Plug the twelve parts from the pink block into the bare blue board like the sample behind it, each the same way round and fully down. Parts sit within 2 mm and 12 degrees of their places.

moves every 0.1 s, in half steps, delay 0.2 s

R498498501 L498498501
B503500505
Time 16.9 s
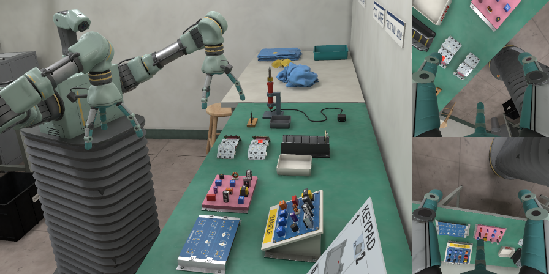C521 R427597521500600500556500583142t500418647i571541647m429541647e372563485 L504596587500600500444500417142t500582647i571459647m429459647e495552656

B512498517
B524497534
B535497549
B543496558
B546496563
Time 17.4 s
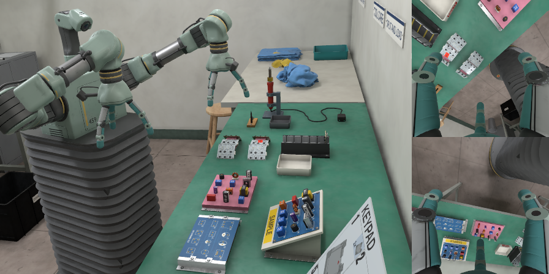C521 R442597521500600500548500588142t500418647i571541647m429541647e392563480 L513596594500600500452500412142t500582647i571459647m429459647e498552661

B545496562
L490492508 B540497556
B532497545
B521498531
B509499514
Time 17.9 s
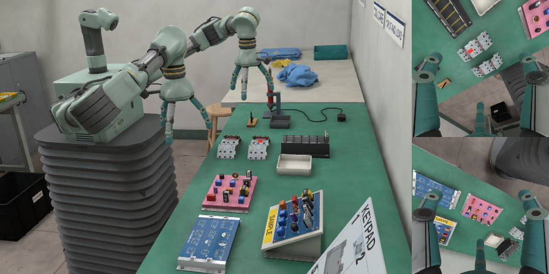C521 R481597525499600500529500596142t500418647i571541647m429541647e439563474 L535597611500600500472500404142t500582647i571459647m429459647e505551674

hold
hold
hold
hold
hold
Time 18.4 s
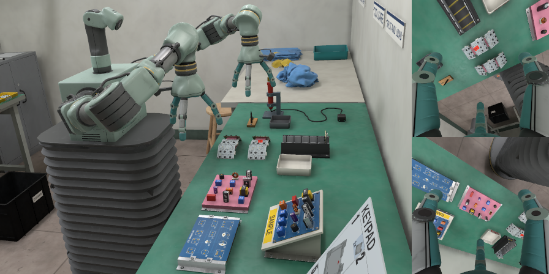C521 R483597526500600500526500597142t500418647i571541647m429541647e445563474 L535596614500600500474500403142t500582647i571459647m429459647e505551676

hold
hold
hold
hold
hold
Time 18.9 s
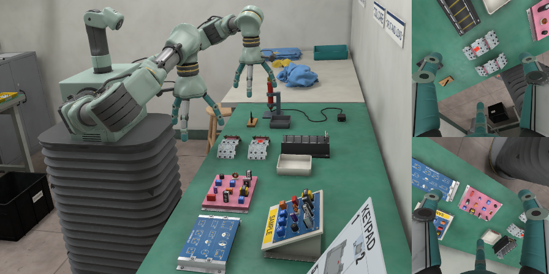C521 R484597526500600500526500597142t500418647i571541647m429541647e445563474 L536596614500600500474500403142t500582647i571459647m429459647e505552676

hold
R498494500 L498494500
R498482500e502486502 L496482501e503486495
R497464503e502468502 L496464501e501468496
R497446503e503450503 L496446501e501452496
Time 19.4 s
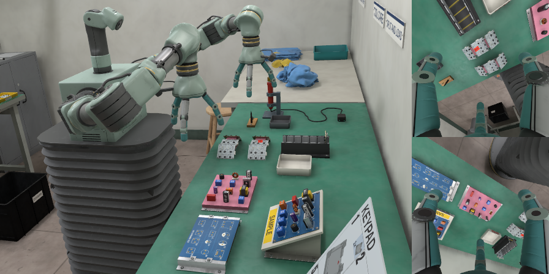C521 R484596526500600500526500597142t500418647i571541647m429541647e445563474 L536596614500600500474500403142t500582647i571459647m429459647e505551676

R497436503e503442503 L498436500e501444494
R498436500e503440503 L498436502e501442494
R498440500e502444502 L498440500e501446494
R498454500e502454500 L498454500e503454497
R498470500e504470499 L498472500e506470499
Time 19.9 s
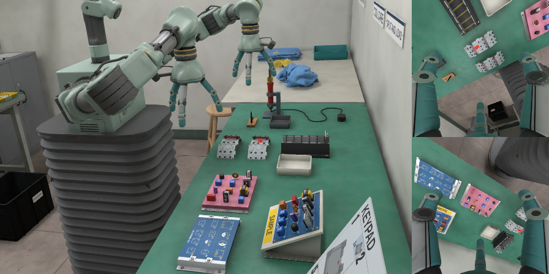C521 R484584526500600500526500596142t500418647i571541647m429541647e445551474 L536584614500600500474500403142t500582647i571459647m429459647e505539675

hold
hold
hold
hold
hold
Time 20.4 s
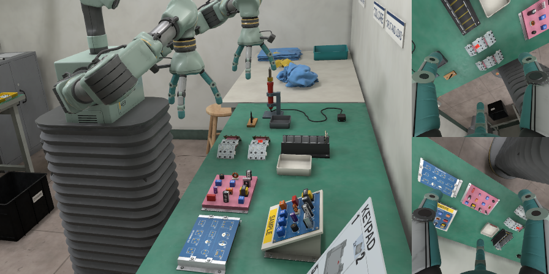C521 R484581526500600500526500597142t500418647i571541647m429541647e445547474 L536581614500600500474500403142t500582647i571459647m429459647e505536676

hold
hold
R498498502
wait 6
R502498510500490500500t500503500i497498500m503498500 L489496507
R509502521500478500500t500512500i490494500m510494500 L482496512
R518512535500460498500i490494500m510494500 L470496519
R525526548500446498500t500510500i491495500m509495500 L461498527
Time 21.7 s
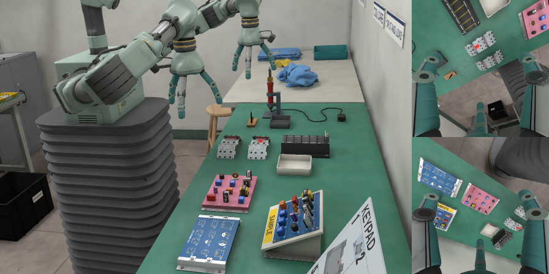C521 R485581527500600500524500597142t500420647i569540647m431540647e446547475 L535580614500600500474500403142t500582647i571459647m429459647e505535677

R532548558500434500500t500507499i491495499m509495499 L454498531
R537572563500426500500t500506500i491495500m509495500 L449498536
R540604567500420500500t500505500i491495500m509495500 L445498537
R540628567500420498500t500506500i490494500m510494500 L444498535
R535646564500424498500t500507500i490494500m510494500 L446498533
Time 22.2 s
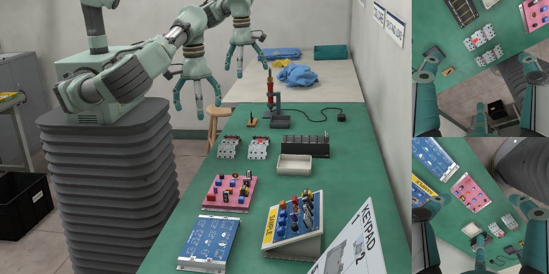C521 R491591537500600500481500598110t500435647i554531647m446531647e456552481 L527580620500600500474500403142t500582647i571459647m429459647e502536685

R532650558502432500500t500508500i490494500m510494500 L451498530
R525636548502444500500t500508500i490494500m510494500 L459498526
R518610535502458500500t500508500i490494500m510494500 L470496519
R509568521500474498500t500508500i490494500m510494500 L480496511
Rt500508500i489494500m511494500
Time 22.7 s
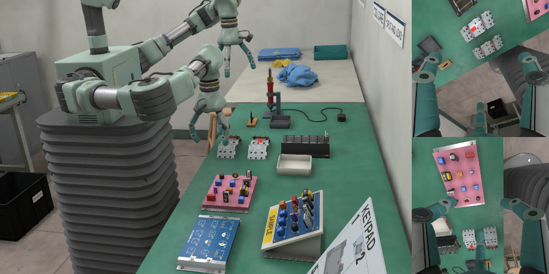C521 R499620549499600500436500576081t500446647i540523647m460523647e466569488 L517581626500600500474500403142t500582647i571459647m429459647e499537693

Rt500511500i489494500m511494500
Rt500512500i489494500m511494500
Rt500512500i489494500m511494500
Rt500512500i491495500m509495500
Rt500512500i495497500m505497500
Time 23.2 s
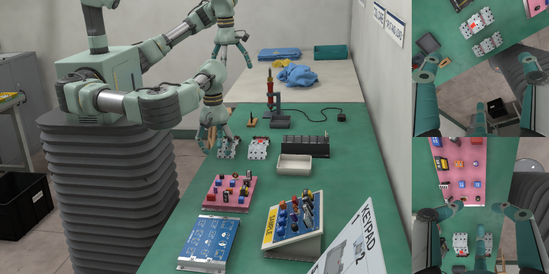C521 R500627551500600500429500571048t500461647i525514647m475514647e467571489 L516580627500600500474500403142t500582647i571459647m429459647e498537694

Rt500512500i496498500m504498500
R496496499t500504500i497498499m503498499 L496496499
Rt500507497i489493495m511493495
Rt500504500i499500500m501500500
R498496498t500507498i493496497m507496497 L496496499
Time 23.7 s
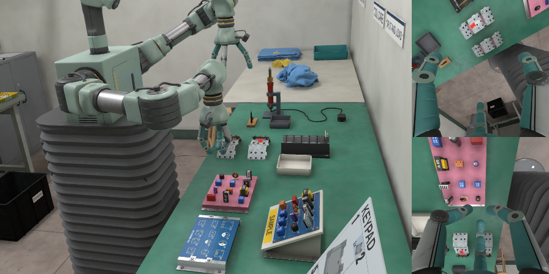C521 R500627551500600500430500571026t500475647i517510647m483510647e467571489 L516580627500600500474500403142t500582647i571459647m429459647e498537694

Rt500513495i487492492m513492492
Rt500500501i502501500m498501500
Rt500498502i508504503m492504503
Ri510507505m490507505
hold
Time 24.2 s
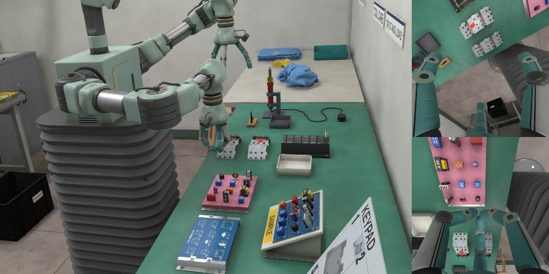C521 R500626551500600500430500571006t500485644i508504642m492504642e467571489 L516580627500600500474500403142t500582647i571459647m429459647e498537694

hold
hold
R507510503502498500500
R515528505
R513552505
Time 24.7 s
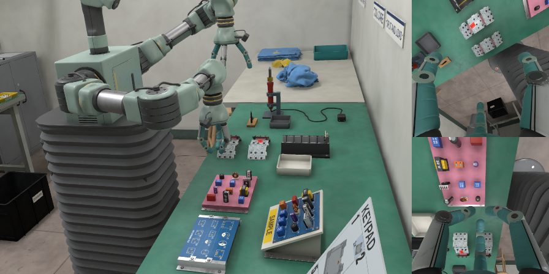C521 R500627551500600500429500571022t500481646i516509646m484510646e467571489 L516580627500600500474500403142t500582647i571459647m429459647e498537694

R507568503
R502570502
R498564500
R498550500
R496538501
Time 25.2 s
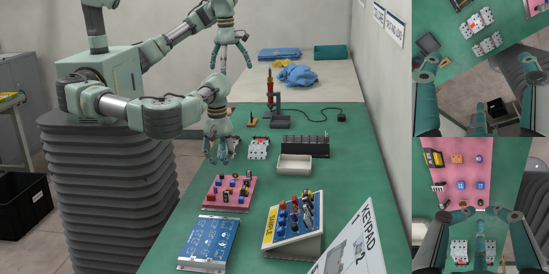C521 R502640552500600500429500570022t500481646i516510646m484510646e468579490 L516580627500600500474500403142t500582647i571459647m429459647e498537694

R498524498
R498514498
hold
hold
hold
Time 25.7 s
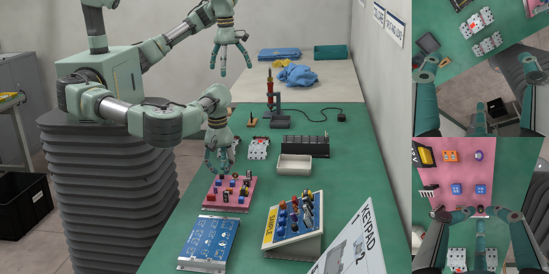C521 R502646552500600500429500570022t500481646i516510646m484510646e467583491 L516580627500600500474500403142t500582647i571459647m429459647e498537694

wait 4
R498504498
R498510498
R498516498
R498518500
R498516500
R498512500
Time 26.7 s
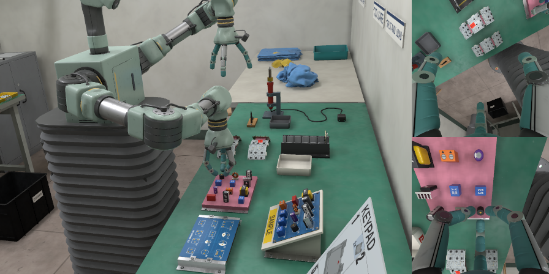C521 R502648552500600500429500570022t500481646i516510646m484510646e467585491 L516580627500600500474500403142t500582647i571459647m429459647e498537694

hold
hold
hold
hold
Rt500505500i496498500m504498500
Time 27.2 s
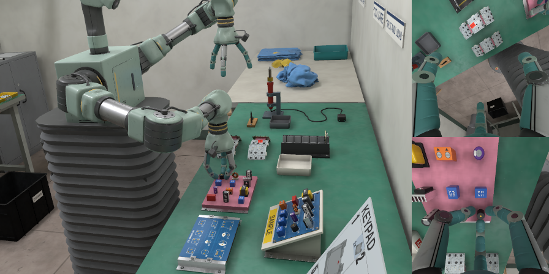C521 R502650552500600500429500570022t500481646i516510646m484510646e467586491 L516580627500600500474500403142t500582647i571459647m429459647e498537694

hold
hold
Rt500505500i496497500m504497500
Rt500505500i496497500m504497500
Rt500502499i498498499m502498499
R498496498i497499498m503498498
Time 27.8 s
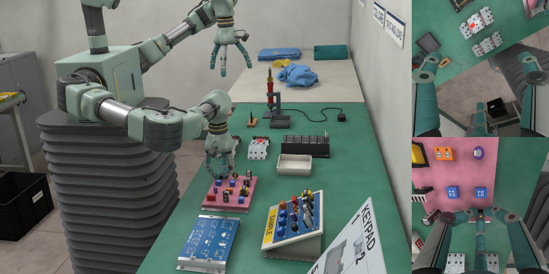C521 R502650552500600500429500570013t500487647i513507647m487508647e467586491 L516580627500600500474500403142t500582647i571459647m429459647e498537694

R498492498
R498482498m502499498
R498468500
R495456489
R492448465
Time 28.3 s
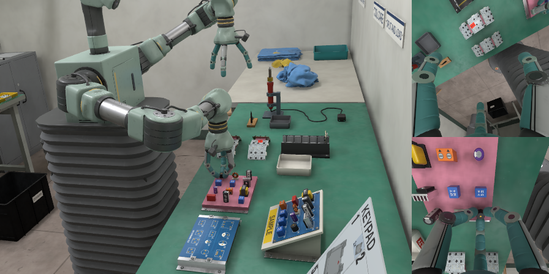C521 R502648552500600500429500570013t500486646i513508647m487507646e467585490 L516580627500600500474500403142t500582647i571459647m429459647e498537694

R488454431
R483472397
R480486367
R477496343
R475498329
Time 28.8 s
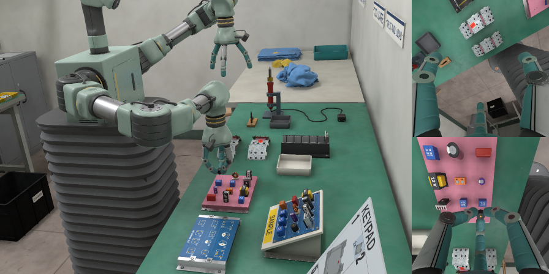C521 R500640537500600501429500570013t500486646i512508647m487507646e458579480 L516580627500600500474500403142t500582647i571459647m429459647e498537694

R472498324498500500500
R472498322
R472498324
R472498324
R474498323
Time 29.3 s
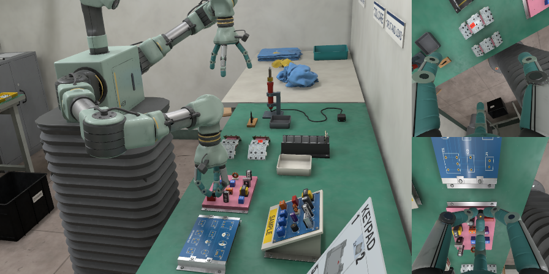C521 R495641500500600500429500570013t500486646i512508647m487507646e434576464 L515580627500600500474500403142t500582647i571459647m429459647e498537694

R473496330
R474498340
R477500364
R482506393
R488512429
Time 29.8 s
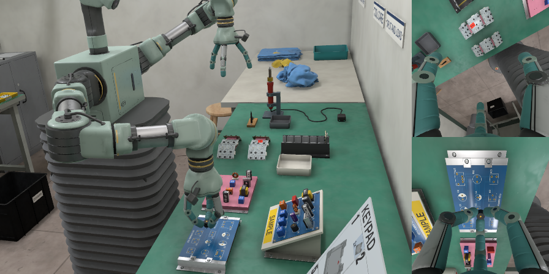C521 R490641465500600501429499571013t500486646i512508647m487507646e420574459 L515580627500600500474500403142t500582647i571459647m429459647e498537694

R494520463
R497520486
R500514498
R498506502
hold
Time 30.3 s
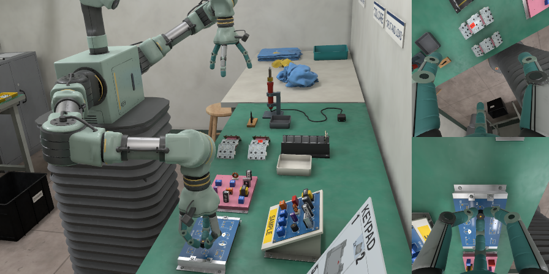C521 R488645455500600500429500570013t500486646i512508647m487507646e418576459 L516580627500600500474500403142t500582647i571459647m429459647e498537694

hold
R498498502i498498498m503500499
hold
hold
hold
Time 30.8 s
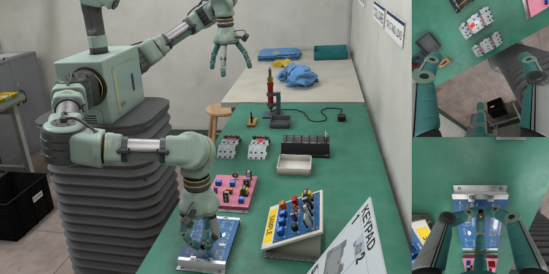C521 R488645455500600500429500570013t500486646i513507646m487508646e418576459 L515580627500600500474500403142t500582647i571459647m429459647e498537694

hold
R499496504
R499496506
hold
hold
Ri497499499m502498499
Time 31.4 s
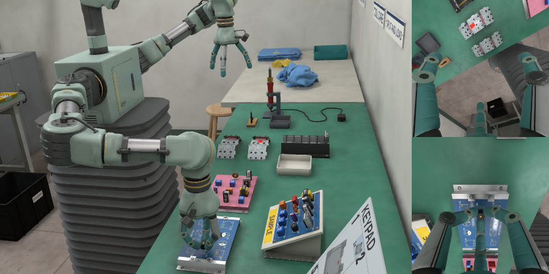C521 R488645456500600500429500570013t500486646i513507646m487508646e418576459 L515580627500600500474500403142t500582647i571459647m429459647e498537694

hold
hold
hold
hold
hold
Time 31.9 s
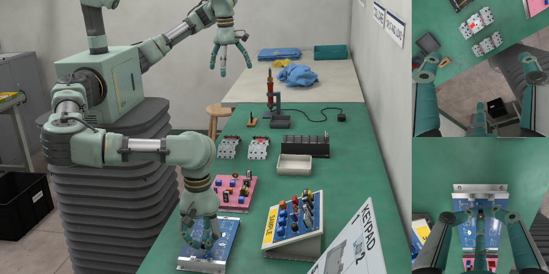C521 R488645456500600500429500570013t500486646i513508646m487508646e418576459 L515580627500600500474500403142t500582647i571459647m429459647e498537694

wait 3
R500500502
R500504502
R500508502
R498508502
R498506502
R498504502
R498504502
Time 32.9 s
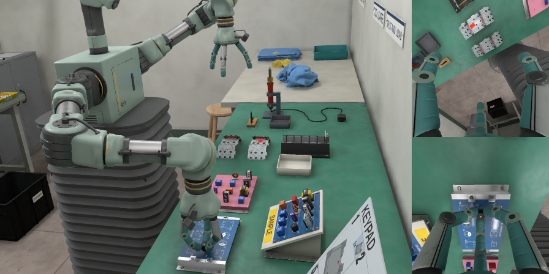C521 R489647456500600500429500570013t500486646i513508646m487508646e419577459 L516580627500600500474500403142t500582647i571459647m429459647e498537694

R498504502
R498504502
R498502502
hold
hold
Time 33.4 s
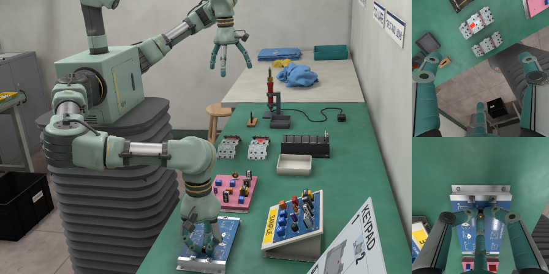C521 R489649456500600500429500570013t500486646i513508646m487508646e419577459 L515580627500600500474500403142t500582647i571459647m429459647e498537694

Ri499499500
Rt500501500i499500500m501500500
Rt500499500i501500500m499500500
R498496502t500498500i502501500m498501500
R498492502t500497500m497501500
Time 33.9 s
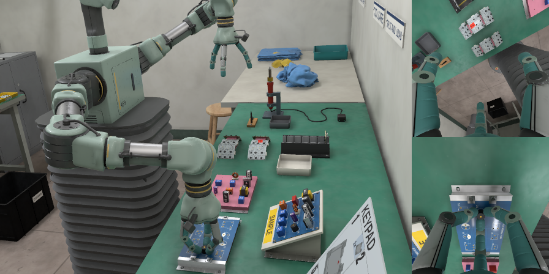C521 R489649456500600500429500570013t500486646i513508646m487508646e419577459 L515580627500600500474500403142t500582647i571459647m429459647e498537694

R498486502
R498474500t500498500m499501500
R499462504500498500500t500498500
R503454524500490500500
R512452551500478500500
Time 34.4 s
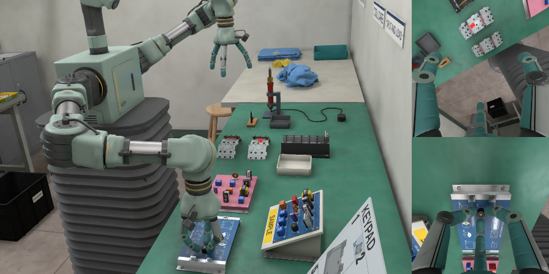C521 R489646456500600500429500570019t500483646i515509646m485509646e419576459 L516580627500600500474500403142t500582647i571459647m429459647e498537694

R520466586500460500500i501501500
R527480617500444500500m499500500
R533492644500432500500
R537494662500424500500
R537496672500418500500
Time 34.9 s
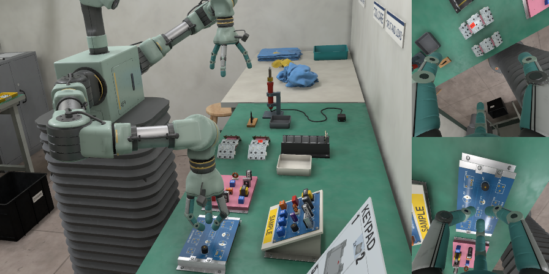C521 R493640474500600500411500546021t500482647i516509646m484509646e424574460 L515580627500600500474500403142t500582647i571459647m429459647e498537694

R538496676500416500500
R538498676500416500500e611492555
R538498674500416500500e616490570
R538498674502416500500
R537496672502418500500
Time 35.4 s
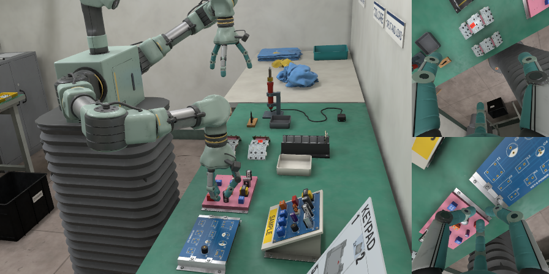C521 R502640510500600499401500488021t500482647i516509646m484509646e445572470 L516580627500600500474500403142t500582647i571459647m429459647e498537694

R535496662502424500500
R532498649500430500500
R526508621500442500500
R519516592502456500500
R510516553502474500500
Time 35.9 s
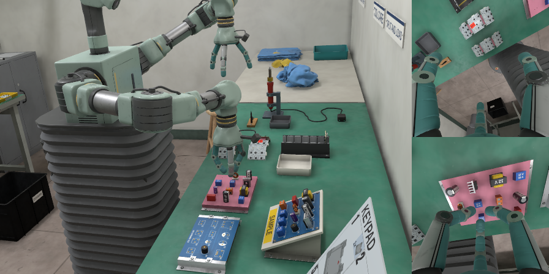C521 R510640543500600499422499438021t500482647i516509646m484509646e467571488 L516580627500600500474500403142t500582647i571459647m429459647e498537694

R503512524
R499506506
hold
hold
hold
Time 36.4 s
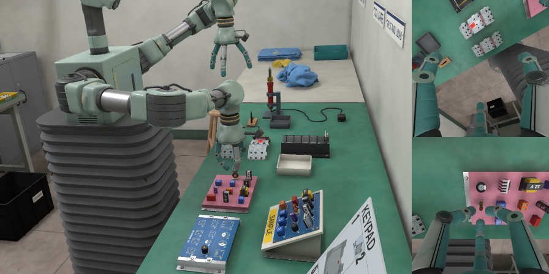C521 R511643550500600500430500429021t500482647i516509646m484509646e471572494 L516580627500600500474500403142t500582647i571459647m429459647e498537694

hold
hold
R497498497
hold
R495498497
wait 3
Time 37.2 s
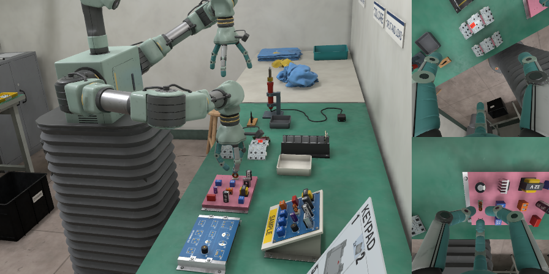C521 R511643549500600500429500429021t500482647i516509646m484509646e470572493 L516580627500600500474500403142t500582647i571459647m429459647e498537694

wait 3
R498504498
R498514500
R498524500
R498528500
R498524498
R500518498
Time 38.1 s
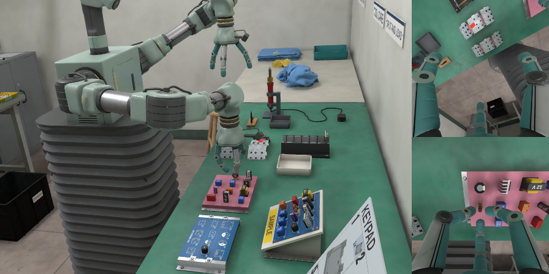C521 R511646549500600500429500429021t500482647i516509646m484509646e470575493 L516580627500600500474500403142t500582647i571459647m429459647e498537694

hold
R498504500
hold
hold
hold
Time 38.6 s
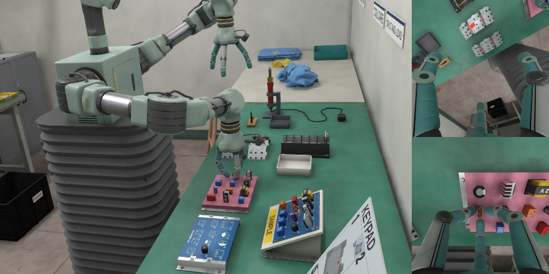C521 R511649549500600500429500429021t500482647i516509646m484509646e470576494 L516580627500600500474500403142t500582647i571459647m429459647e498537694

Rt500504500i497498500m503498500
Rt500505500i496498500m504498500
Rt500505500i496498500
Rt500505500i496497500m504498500
Rt500505500i496497500m504498500
Rt500505500i496497500m504498500
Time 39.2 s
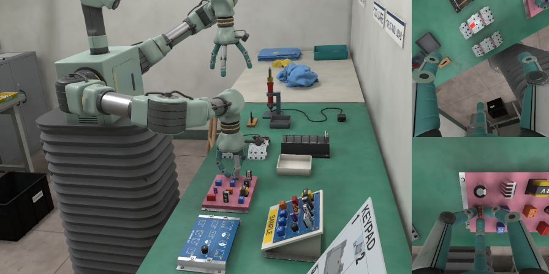C521 R511649549500600500429500429012t500487647i512507647m488507646e470576494 L516580627500600500474500403142t500582647i571459647m429459647e498537694

Rt500499500i500500499m504498500
Rt500502499i498499499m501499500
Rt500504498i496497498m502498498
R498494498m501499498
R498486498
